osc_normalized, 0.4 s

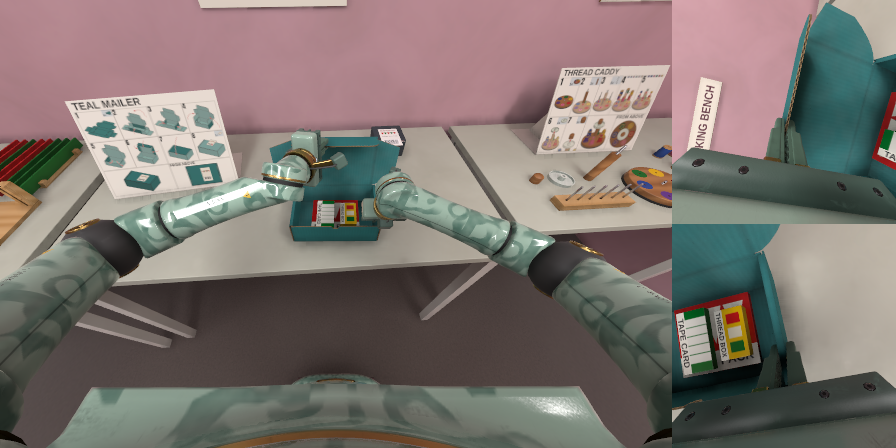R 540 -122 866, 44 -1 -90, -1 -100 0, 9. L 630 31 1049, 92 -30 -24, -26 0 -97, 2. Base. Head 0 53. Camera 137 0 1375, 60 0 -80, 0 -100 0

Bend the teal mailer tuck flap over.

[0.000, 0.000, 0.000, 0.000, 0.000, 0.000, 1.00, -0.053, 0.001, 0.014, -0.001, 0.057, 0.004, 1.00, 0.000, 0.000, 0.000, 0.000, 0.000]
